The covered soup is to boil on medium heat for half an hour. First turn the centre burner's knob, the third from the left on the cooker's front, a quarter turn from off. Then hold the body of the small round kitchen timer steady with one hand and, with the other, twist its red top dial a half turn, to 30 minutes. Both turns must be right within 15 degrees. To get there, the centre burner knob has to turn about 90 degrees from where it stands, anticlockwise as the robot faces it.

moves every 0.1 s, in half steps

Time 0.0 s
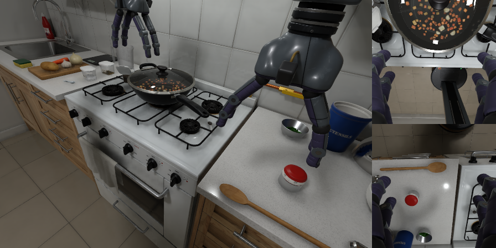C536 R542553319500600500418500558151t522413676i522587676m478587676r478413676e548503214 L454543426500600500582500442151t522588676i522412676m478412676r478588676e362493376

Rt500501500i500499500m500499500r500501500 Lt500499500i500501500m500501500r500499500
R503502500500496500500t500509500i500491500m500491500r500509500 L494502494494494497500t500491500i500509500m500509500r500491500
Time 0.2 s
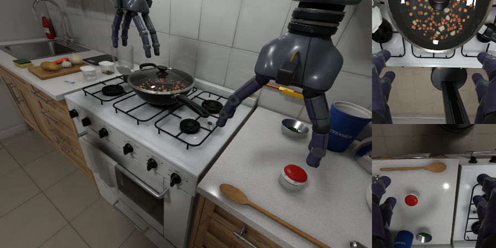C536 R542553319500600500418500557151t522414676i522586676m478586676r478414676e548503214 L454543426500600500582499443151t522587676i522413676m478413676r478587676e362493376

R507504502500490500500t500512500i500488500m500488500r500512500 L489506486486486494500t500488500i500512500m500512500r500488500
R513506504500482500500t500511500i500489500m500489500r500511500 L481512480476478490500t500489500i500511500m500511500r500489500
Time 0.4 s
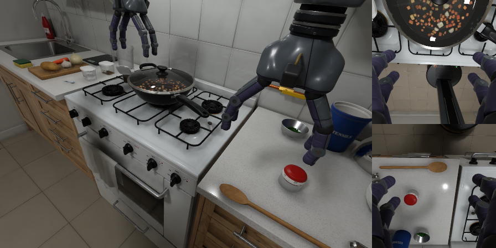C536 R543553319500600500415500553134t522423676i522577676m478577676r478423676e548503214 L452543424503600493586494449135t522577676i522423676m478423676r478577676e360494376

R515508507500476500500t500507499i500490499m500490499r500510499 L474516475466472485500t500493500i500511500m500511500r500489500
R518512507500472500500t500505500i500489500m500489500r500511500 L467518471456466484500t500495500i500511500m500511500r500489500
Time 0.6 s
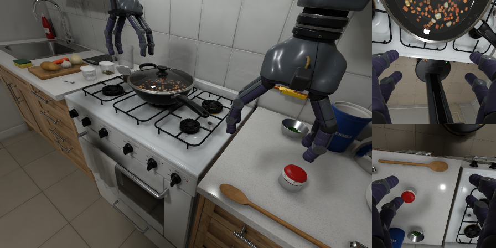C536 R545554320500600500410500544124t522428676i522570676m478570676r478430676e549503215 L450545421511597480590482460124t522573676i522429676m478429676r478571676e356498377

R520512506500470500500t500505500i500489500m500489500r500511500 L461518465451462483500t500495500i500511500m500511500r500489500
R521512505500470500500t500507500i500488500m500488500r500512500 L460520464448460483500t500494500i500511500m500511500r500489500
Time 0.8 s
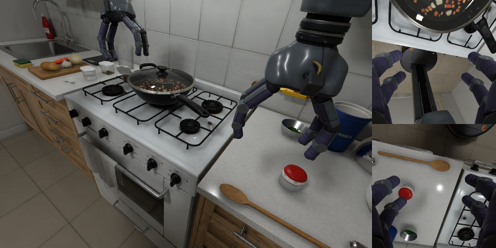C536 R547556321500600500406500533114t522431676i522564676m478564676r478436676e549504215 L446547416521591465593471479114t522569676i522436676m478436676r478564676e350503377

R521512505501470499500t500508500i500489500m500489500r500511500 L457518464447460485500t500493500i500511500m500511500r500489500
R523512506501470499500t500508500i500489500m500489500r500511500 L455518465444460488500t500492500i500511500m500511500r500489500
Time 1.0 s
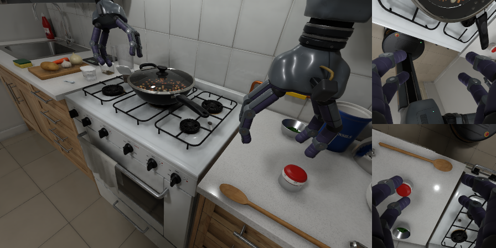C536 R550557321500600500403500522101t522436676i522556676m478556676r478444676e549505216 L441549412532582452593464500103t522565676i522443676m478443676r478557676e342509376

R521512507500470500500t500508500i500495500m500495500r500505500 L455518465441462490500t500491500i500511500m500511500r500488500
R521512507500470500500t500509500i500495500m500495500r500505500 L457522464441464493500t500491500i500512500m500512500r500488500e434544478
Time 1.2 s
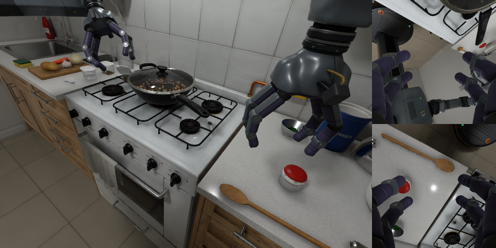C536 R551558322500600500401500514094t522440676i522553676m478553676r478447676e549505217 L438550409539572443591463516093t522560676i522448676m478448676r478552676e334514374

R523512506500470500500t500509500 L458522465439466495500t500491500i500512500m500512500r500488500e435540473
R521512505501470499500t500501500i500493500m500493500r500507500 L458522465439468497500t500491500i500512500m500512500r500488500e443536472
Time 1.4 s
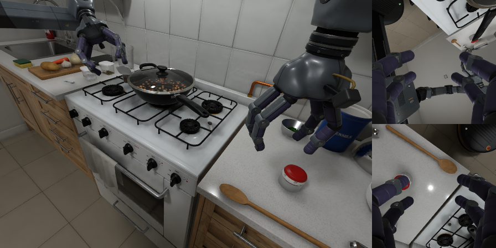C536 R555560323499600500400499499084t522447676i522551676m478551676r478449676e549505217 L433552404551554433586469540077t522553676i522457676m478457676r478543676e327519371

R521512505501470499500t500513499i500476497m500476497r500524497 L460524467436472500500t500491500i500512500m500512500r500488500
R521512505500470500500t500504500i500495500m500495500r500505500 L464524465438474502500t500489500i500512500m500512500r500488500
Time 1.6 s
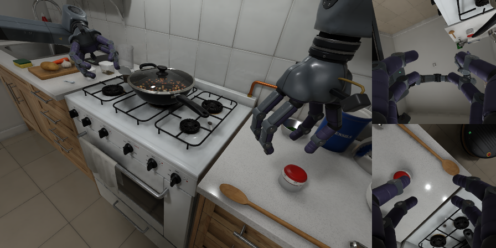C536 R557561323500600500401500487066t522452676i522538675m478538675r478462675e550506218 L429554400558537428581481555064t522547676i522464676m478464676r478536676e321522368

R521512507500470500500t500502500i500507500m500507500r500493500 L465526467436476503500t500488500i500513500m500513500r500487500
R521512507499470499500i500513501m500513501r500487501e500496508 L467526468435478504500t500488500i500511500m500511500r500489500
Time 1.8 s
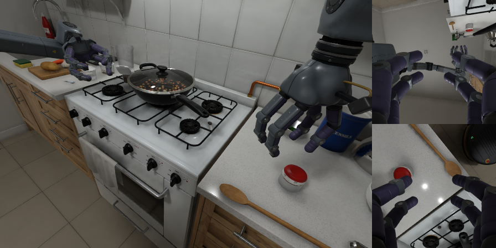C536 R559563324499600500403499476074t522452676i522545676m478545676r478455676e550507219 L425556396565521427576496565048t522539676i522472676m478472676r478528676e316526364

R523512506500470497500e500494508 L469528468435480507500t500487500i500506500m500506500r500494500
R523510506501470499500 L471528470435484507500t500487500i500504500m500504500r500496500
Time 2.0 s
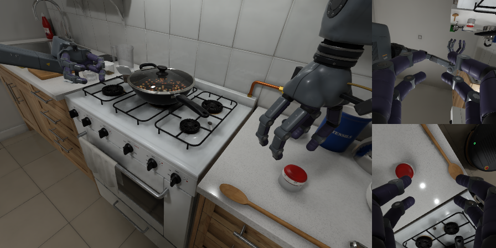C536 R562564325500600500406500465079t522451676i522549676m478549676r478451676e550506220 L422559393570505428570516569036t522531676i522476676m478476676r478524676e311528361

R521514505500470500500 L474530470435486507500t500496499i500507498m500507498r500493498
R523512506500472500500 L476532473435486507500t500488495i500521492m500521492r500480492
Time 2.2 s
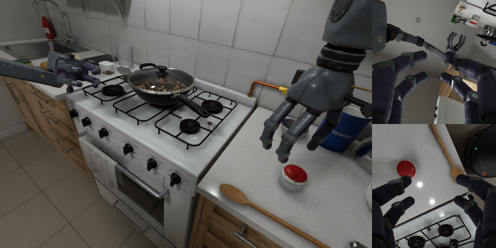C536 R564565325500600500411500454079t522451676i522549676m478549676r478451676e550506221 L420562390573489433566535567028t522527676i522480675m478480675r478520675e308529358

R523512506500470500500 L478532474433488506500t500495498i500505498m500505498r500495498
R523512506500470500500 L478532474433490506500t500488497i500511496m500511496r500489496
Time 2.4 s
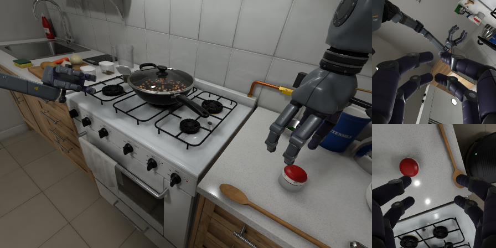C536 R567567326500600499417499444079t522451676i522549676m478549676r478451676e550507222 L417565387577475441562552558013t522520673i522488672m478488672r478512672e305531355

R520512506501470499500 L481534477433492506500t500502503i500488504m500488504r500512504
R521512507501470499500 L482538478433492506500r500511504
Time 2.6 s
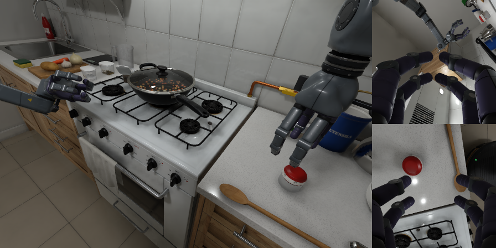C536 R569568327500600500424500435079t522451676i522549676m478549676r478451676e550507223 L415568385579463451559567545015t522519675i522485674m478485674r478515673e303531353

R523514506500470500500 L483538480433492506500
R523514506500470500500 L485542484433494503500
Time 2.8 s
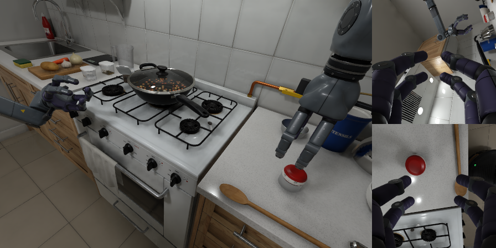C536 R571569328500600499430499429079t522451676i522549676m478549676r478451676e550508224 L414571384581456461557576533024t522522676i522479675m478479675r478521676e301532351

R520512506501470499500 L486544486432494502500
R520512506501470499500 L486546488435494502500
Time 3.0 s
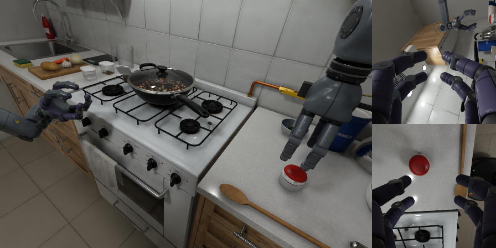C536 R574571328500600500441500419079t522451676i522549676m478549676r478451676e550509225 L412577383582447479556583508025t522522676i522478676m478478675r478522676e301533350

R520512506500472500500 L486548488436492500500
R523510506500472500500 L487550490436492500500
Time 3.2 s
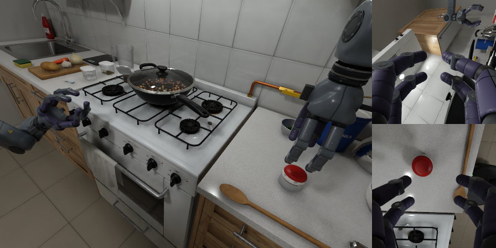C536 R576572329500600500450500413079t522451676i522549676m478549676r478451676e551509226 L410582382582444495556582490025t522522676i522478676m478478676r478522676e301533350

R523510506500470500500 L487554490435492499500
R523512506500470500500e498498510 L487558493434490497500
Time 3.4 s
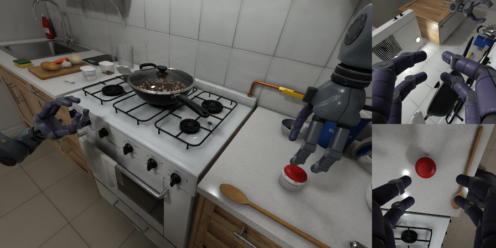C536 R578573330500600500458500409079t522451676i522549676m478549676r478451676e551510227 L409587382582444507556579476025t522522676i522478676m478478676r478522676e301534350

R521514507501470499500 L486564494434490497500
R521512507501470499500 L487568496434488497500
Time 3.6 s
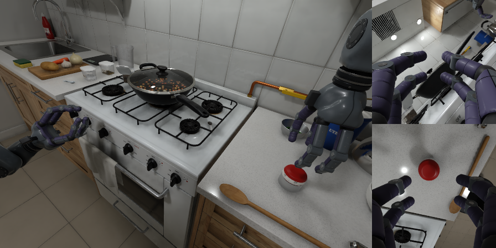C536 R581575331500600500472500404079t522451676i522549676m478549676r478451676e551509229 L407596382580448529559567455025t522522676i522478676m478478676r478522676e301536350

R521512505500470500500 L487570496434486497500e504516499
R521512505500470500500 L490574496435484496500
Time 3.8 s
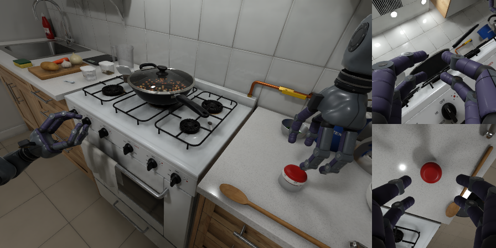C536 R582576331500600500481500402079t522451676i522549676m478549676r478451676e551510230 L406601383579453540562558447025t522522676i522478676m478478676r478522676e302537350

R523512506501470499500 L489582497431482494500
R521512507501470499500 L493580498434480494500
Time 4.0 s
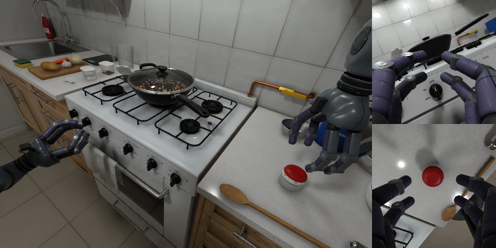C536 R586578332500600500495500400079t522451676i522549676m478549676r478451676e551511231 L405613383573467560568537437025t522522676i522478676m478478676r478522676e303540351

R521512507500472500500 L494578503438478496500
R520510506500474500500 L499570504445480495500
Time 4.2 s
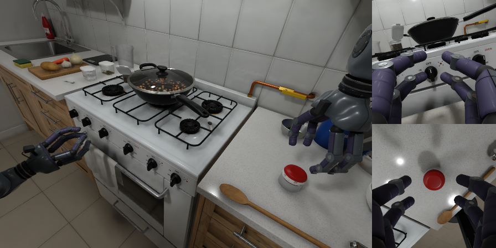C536 R587579333500600500503500400079t522451676i522549676m478549676r478451676e551511233 L404620383569478569573524436025t522522676i522478676m478478676r478522676e304542352

R515510505500478500500 L501558504452480493500
R511508503500482500500 L504546504462484495500
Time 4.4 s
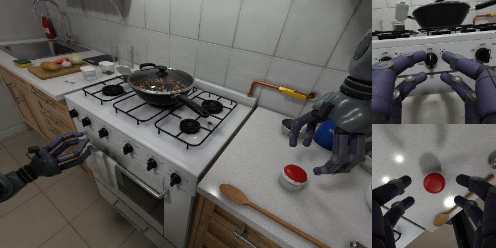C536 R589580333499600500514500401079t522451676i522549676m478549676r478451676e551512234 L404628384562492578579508439025t522522676i522478676m478478676r478522676e306544353

R508504503501486499500 L504534504472488497500
R507502502501492499500 L504520504482492498500
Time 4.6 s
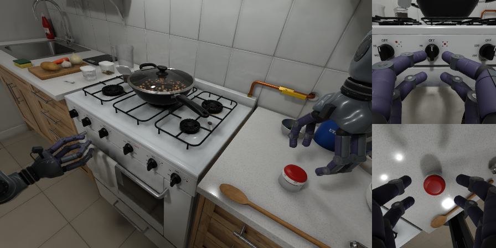C536 R590580334500600500519500402079t522451676i522549676m478549676r478451676e551512235 L404632385559498581581501441025t522522676i522478676m478478676r478522676e307545354

L501508501492496500500
hold
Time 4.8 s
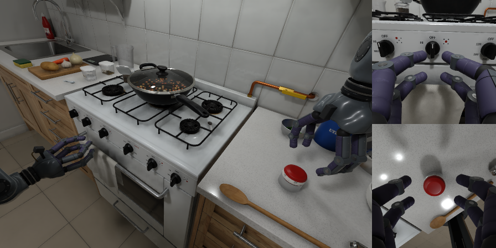C536 R591581334500600500519500402079t522451676i522549676m478549676r478451676e551512235 L404633385558500582582500442025t522522676i522478676m478478676r478522676e307545354

hold
L504496507512500519500t500495500i500503500m500503500r500496500
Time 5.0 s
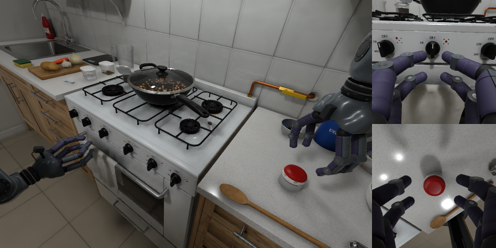C536 R590581334500600500519500402079t522451676i522549676m478549676r478451676e551512235 L404633385558500582582502442025t522522676i522478676m478478676r478522676e307545354

L508494514528500540500i500504500m500504500r500495500
L511494520540500556500t500495500i500504500r500495500
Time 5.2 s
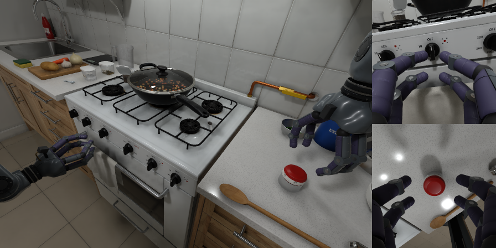C536 R590581334500600500519500402079t522451676i522549676m478549676r478451676e551512235 L406632387558500582579524444018t522518676i522480676m478480676r478519676e307544354

L514494523548500567500t500495500i500504500m500504500r500495500
L515494524551500573500t500495500i500504500m500504500r500495500e508496509
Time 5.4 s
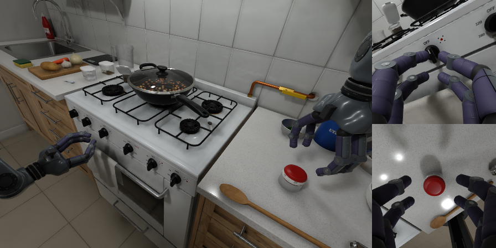C536 R590581334500600500519500402079t522451676i522549676m478549676r478451676e551512235 L407631390558500582569554452013t522515676i522483676m478482676r478516676e307544355

L514492526551500573500t500495500i500504501m500504501r500495500
L514492526551500573500t500495500i500504500m500504500r500495500
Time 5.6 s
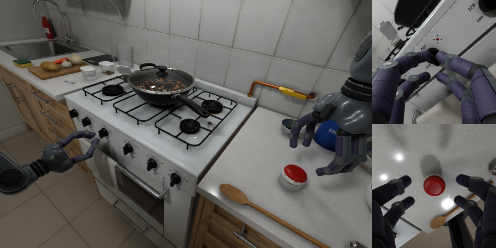C536 R591581334500600500519500402079t522451676i522549676m478549676r478451676e551512235 L409630393558500582550579465008t522512676i522485676m478485676r478513676e308543356

L514494523548500570500t500495500i500505500m500505500r500495500
L515496524534500550500t500495500i500506500m500505500r500494500
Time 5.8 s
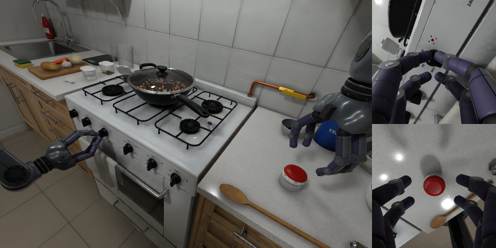C536 R590581334500600500519500402079t522451676i522549676m478549676r478451676e551512235 L410630395558500582529594480002t522508676i522488676m478488676r478510676e308543356

L515498524519500529500i500505500m500505500r500495500
L515498522510500516500t500498500i500505500m500505500r500496500
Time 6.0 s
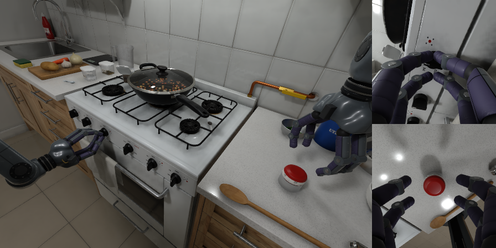C536 R590581334500600500519500402079t522451676i522549676m478549676r478451676e551512235 L412630398558500582521597485000t522507676i522490676m478490676r478508676e309543356

L512498516t500496498i500505498m500504498r500495498
L507500507492500489500t500486493i500519491m500518491r500481490
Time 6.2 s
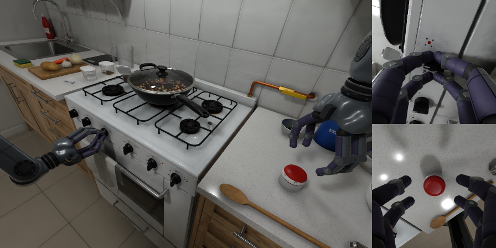C536 R590581334500600500519500402079t522451676i522549676m478549676r478451676e551512235 L413630399558500582519597486000t522507676i522491677m478491676r478507677e310544357

L501500501479500470500t500491496i500512494m500511495r500488494
L500500500467500451500t500496499i500505498m500504499r500495498e503500503
